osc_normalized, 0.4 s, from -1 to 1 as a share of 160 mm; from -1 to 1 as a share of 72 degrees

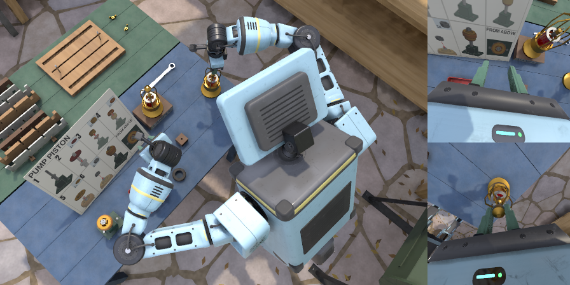R 581 -113 185, 0 0 -100, 87 -50 0, 25. L 499 293 186, 62 6 -79, 10 -99 1, 42. Base. Camera 81 428 1407, 20 -26 -95, -66 -75 7

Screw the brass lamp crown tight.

[-0.002, 0.002, -0.011, 0.000, 0.002, -0.489, 0.69, 0.000, 0.000, 0.000, 0.000, 0.000, 0.000, 0.23, 0.000, 0.000, 0.000]
